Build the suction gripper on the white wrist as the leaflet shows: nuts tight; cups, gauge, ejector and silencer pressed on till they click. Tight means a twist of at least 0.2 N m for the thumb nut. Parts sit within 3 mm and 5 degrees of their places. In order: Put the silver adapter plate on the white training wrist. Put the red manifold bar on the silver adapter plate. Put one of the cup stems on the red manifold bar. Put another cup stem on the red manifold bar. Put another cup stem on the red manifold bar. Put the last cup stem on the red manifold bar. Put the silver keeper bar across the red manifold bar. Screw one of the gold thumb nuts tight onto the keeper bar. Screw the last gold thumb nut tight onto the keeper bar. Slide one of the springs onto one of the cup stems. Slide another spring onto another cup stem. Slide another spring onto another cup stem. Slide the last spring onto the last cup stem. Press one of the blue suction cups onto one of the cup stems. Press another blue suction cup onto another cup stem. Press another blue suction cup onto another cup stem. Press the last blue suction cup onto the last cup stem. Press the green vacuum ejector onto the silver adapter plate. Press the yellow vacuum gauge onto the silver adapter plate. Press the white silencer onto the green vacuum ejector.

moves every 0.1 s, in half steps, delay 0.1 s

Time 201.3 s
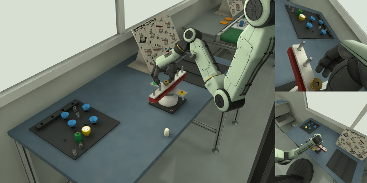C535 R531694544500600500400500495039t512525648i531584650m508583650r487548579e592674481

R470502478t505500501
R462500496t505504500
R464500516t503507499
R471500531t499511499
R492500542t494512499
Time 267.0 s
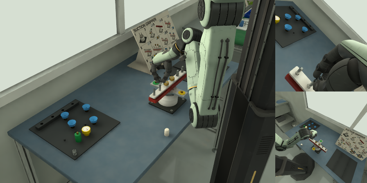C535 R526683533500600500407500538006t520544649i531568650m508570650r487550573e562676457

R500504500501500501500
R500510500501500504500
R500514500
R500516500
R500524500
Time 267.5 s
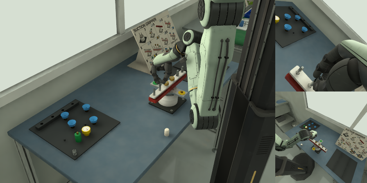C535 R526686533498600500407498538006t520544649i531568650m508570650r487550573e562676454

R500530500
R500532500
R500530500
R500520500
R500508500
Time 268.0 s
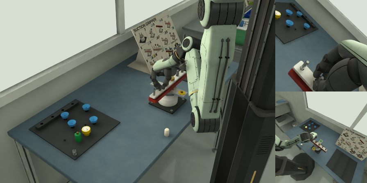C535 R526694533498600500407498538006t520544649i531568650m508570650r487550573e562676450

R500502500
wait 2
Rt500502499i499499499m500499499
R500498500t500501500i500499500m500499500
Rt500499500i500501500m500501500
hold
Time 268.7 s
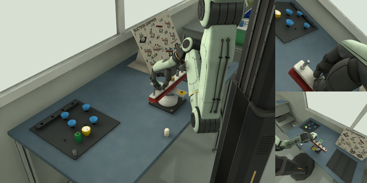C535 R526694533498600501407498538007t520543649i531568650m508570650r487550573e562676449

Rt500499500i500501500m500501500
Rt500499500i500501500m500502500
Rt500496500i500504500m500504500
R500496500t500495500i500506500m500505500r500499503
R500476500i500504500m500503500r500499505
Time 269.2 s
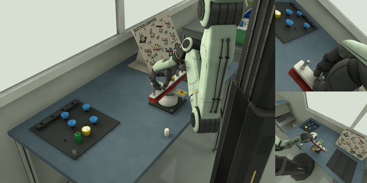C535 R526693533498600501407498538015t519539649i531573650m508574650r487549574e562676450

R499454499t500499500i500501500m500499500r500499505
R489444497t500499500i500501500m501500500
R473446494m500501500r500500502
R444464485500498500500m500501500
R419486478
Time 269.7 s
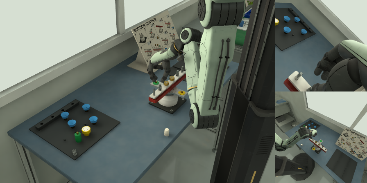C535 R519681531499600501407498537019t519537649i531575650m508576650r487548579e562676457

R409504473500498500500
R407514470
R407520468500498503500
R407524465500498503500
R408524459500498503500
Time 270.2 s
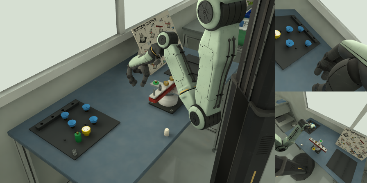C535 R494685523500600501407500536019t519537649i531575650m508576650r487548579e563676457

R406526455500498503500
R408526451500498503500
R408526445500496503500
R414526440
R420526434
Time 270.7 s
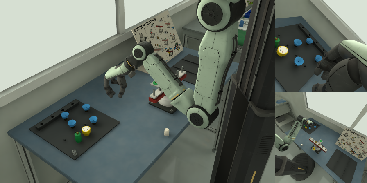C535 R469691508500600500406500533019t519537649i531575650m508576650r487548579e560676460

R423526429500498503500
R427526423499496501500
R433528418
R437526417
R440526414500498503500
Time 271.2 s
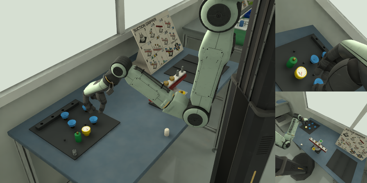C535 R449698487500600500405500532019t519537649i531575650m508576650r487548579e555676461

R444526410
R449526409499496501500
R452530409
R455532419
R466534434500498500500
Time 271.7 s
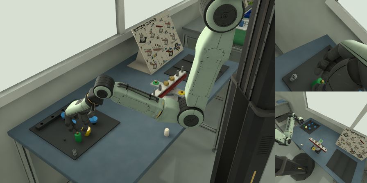C535 R435706462500600500405500530019t519537649i531575650m508576650r487548579e547675459

R479530455
R491526478
R496516493
hold
R500500500499500501500
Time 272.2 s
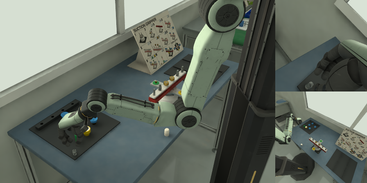C535 R432712456500600501404500529019t519537649i531575650m508576650r487548579e545675458

R501500501
hold
hold
R500518500
R499538499
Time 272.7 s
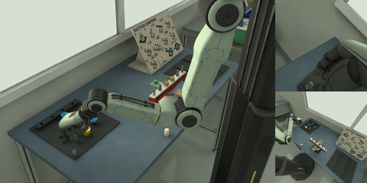C535 R432713456500600500404500529019t519537649i531575650m508576650r487548579e546675458

R500550500
R500550500t500503500i499498500m500498500
R500536500t500506500i499494500m500495500
R500518500t500506500m500495500
R500508500t500505500i500495500m500495500
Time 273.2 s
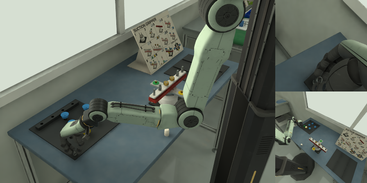C535 R431724456500600500404500529010t520542649i530571650m508571650r487548579e547675458

Rt500503499i500498499m500499499
Rt500505498i500498499m500499499r500500497
Rm500499499r500500496
Rt500505499i500497500m500497500
Rm500497499r500500497
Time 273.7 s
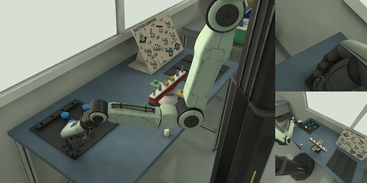C535 R431724456500600500404500529007t520544648i531569650m508570650r487548576e547675458

Ri499497499r500500497
Rr500501497
R501496501
R503474503
R507448507r500501499
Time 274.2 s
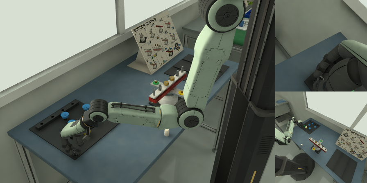C535 R432722456500600500404500529006t519544649i530569650m508570649r487549572e547675458

R523432525
R538430546
R551444567
R559462581
R558476590
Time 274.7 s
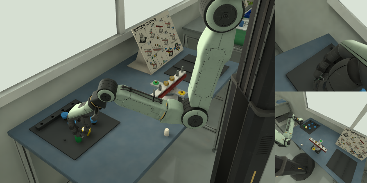C535 R443706470499600500404499529006t519544649i530569650m508570649r487550571e555676459

R554486594
R552496598
R551502599
R551502599
R554502597
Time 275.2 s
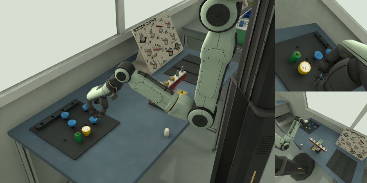C535 R457704497499600499404500529006t519544649i530569650m508570649r487550571e561676459

R560500591
R569496586
R579488574
R585478563
R591468548
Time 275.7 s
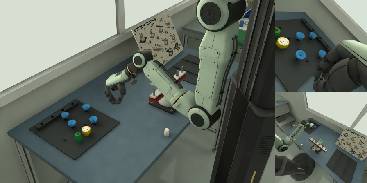C535 R477701520499600500404499529006t519544649i530569650m508570649r487550571e563676458

R596460533
R597454518
R596450509
R596448500
R594450494
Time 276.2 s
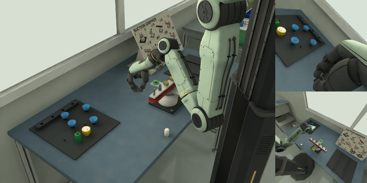C535 R504688525498600501404498529006t519544649i530569650m508570649r487550571e564676453

R580462491
R563478490
R537494494
R514504498
R503506500
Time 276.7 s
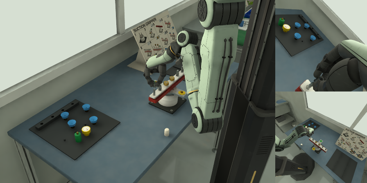C535 R519683523499600500404499529006t519544649i530569650m508570649r487550571e563676450

hold
hold
hold
R499504499
R499508499
R499512499501500501500
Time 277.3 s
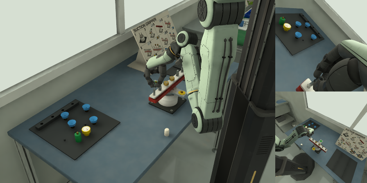C535 R518684523500600500404500529006t519544649i530569650m508570649r487550571e564676450

R500516500
R500524500
R500530500
R500532500
R500532500
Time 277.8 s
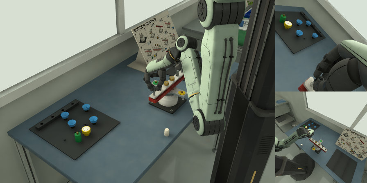C535 R518690523499600500404499529006t519544649i530569650m508570649r487550571e565675445

R500522500
R501510499
hold
R500500500
hold
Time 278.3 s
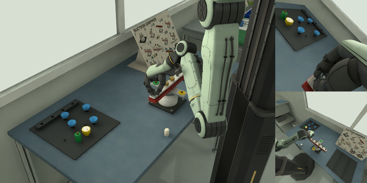C535 R518694523499600501404499529006t519544649i530569650m508570649r487550571e565675443

hold
Rt501502499i500499500m500499500
R500498500t501500500i500500501m500499500
Rt500499500i500501500m500501500
hold
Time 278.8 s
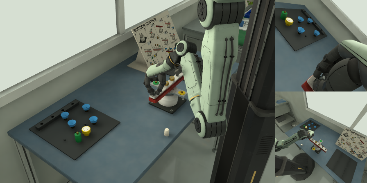C535 R518694523499600501404499529008t520543649i531569651m508570650r487550571e565675443

Rt499499500i500501499m500502500
Rt500499500i500502500m500502500
Rt500496500i500505500m500505500
R500496500t500495500i500504500m500503500r500500501
R500476500r500499504
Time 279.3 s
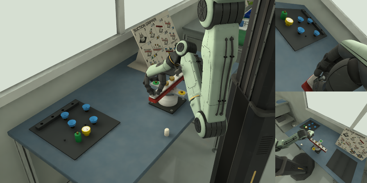C535 R518694523499600501404499529016t520539649i531574650m508575650r487550572e565675443

R499456501t500499500r500499506
R490446509500498500500t500497500i500504500m500503500r500499506
R476446518t500493500i500507500m500507500
R451458535497494500500t500490500i500510500m500510500
R426474549497490500500t500489500i500510500m500511500r500500501
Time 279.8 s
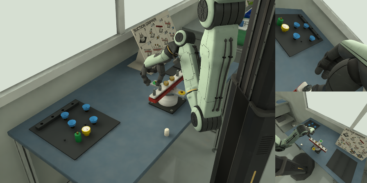C535 R513681527499600500404499527031t519531649i531581650m508582650r487549579e562676458

R409490548500490500500i500507500
R403506535500490500500i500504500
R404522510501492501500
R406534487501494501500
R413544465
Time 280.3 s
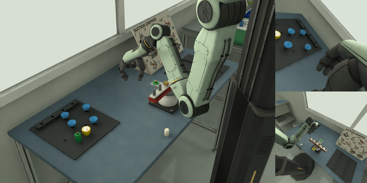C535 R487684533501600500402501519046t519524649i531589650m508589650r487549579e554675472

R422550451
R430552442501504504500
R433552437501506504500
R433550431500508503500
R430546434500512503500
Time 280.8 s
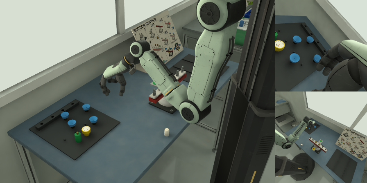C535 R466697517501600500403501523046t519524649i531589650m508589650r487549579e555676465

R424542442501516501500
R421538450501518501500
R430534463500516503500
R448532477500512503500
R469528490
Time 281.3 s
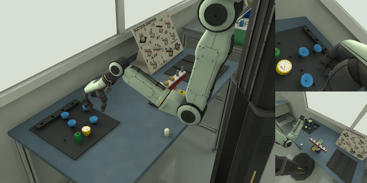C535 R447707506501600500407501536046t519524649i531589650m508589650r487549579e550675464

R489522497500502503500
R499512499
hold
hold
R501522499
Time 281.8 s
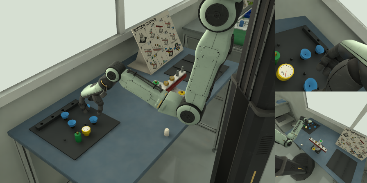C535 R445710505500600500407500537046t519524649i531589650m508589650r487549579e551675464

R501542499
R500550500
R500548500t500504500i500499500m500499500
R501536501t500507500i500495500m500495500
R500520500t500510500i500492500m500492500
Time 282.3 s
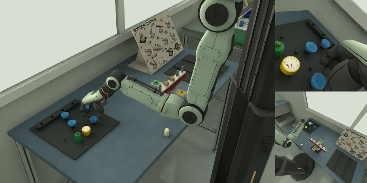C535 R445722505500600500407500537041t519527649i531587650m508587650r487549579e553676463

R500508500t500511500i500490500m500490500
Rt500505500i500489500m500489500
Rt501505498i500498499m500498499
Rt502520494i499494498m500494497r500500497
Rt503533488i498490496m499490494
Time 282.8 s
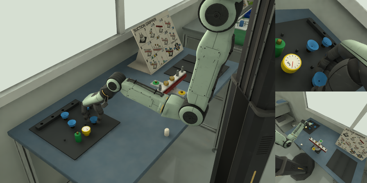C535 R445723505500600500407500537027t520534649i531580650m508581650r487549579e553676463

Rt503534487i498485495m499486494r500500496
Ri498483494m499483493r500500497
Rr500500497
R500496500i497483495r500500497
R503480500500502500500r500501497
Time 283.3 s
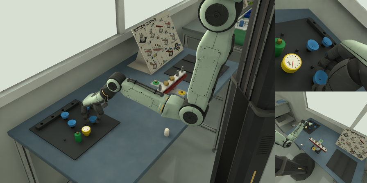C535 R445722505500600500407500537024t520537648i531580649m508581649r487549573e553676463

R510462505
R530446522500504500500r500501497
R552436537500508500500
R568436547500510500500r500501497
R578442551500510497500
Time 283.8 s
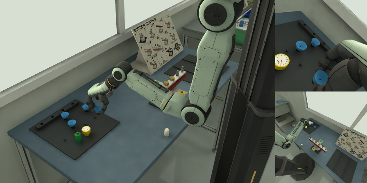C535 R456708512499600500409499542024t520537648i531580650m507581649r487550569e557676462

R580450554500510497500
R580452557500512497500
R583454557500512497500
R585456556500512497500
R586458558500512497500
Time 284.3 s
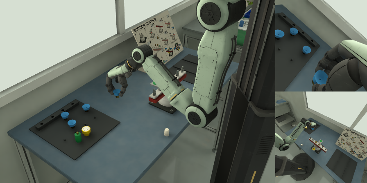C535 R479694527499600500414499552024t520537648i531580650m507581649r487551568e560676460

R586460558500510497500t501531489r500501500
R586462558500512497500
R589464558500512497500
R591468558501512499500
R591472558501512499500
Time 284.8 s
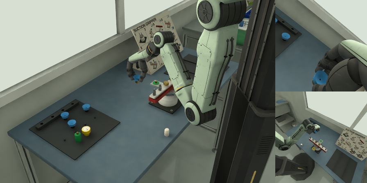C535 R503684543499600500421499561025t519536648i531580650m507581649r487552568e560676464

R591476558500512497500
R591478558500514497500
R593482559499514499500
R594486558499512499500
R594488558500512497500
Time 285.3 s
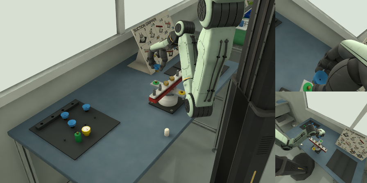C535 R528679559499600500428499570025t519536648i531580650m507581649r487552568e560675474

R597492558500514497500
R596496557500514497500
R592502555500512497500
R579510547500510497500
R562518536501508499500
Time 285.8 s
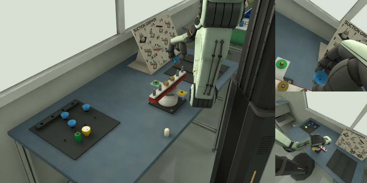C535 R553679573499600499437500577025t519536648i531579650m507581649r487552568e566672485

R536520522
R514516509501502499500
R504508502500502497500
R500502500
hold
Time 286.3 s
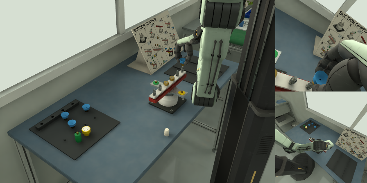C535 R558682576500600500438500579025t519536648i531579650m507581649r487552568e567672486

hold
R501504499505500503500
R503510497510500505500
R502514496
R500514497
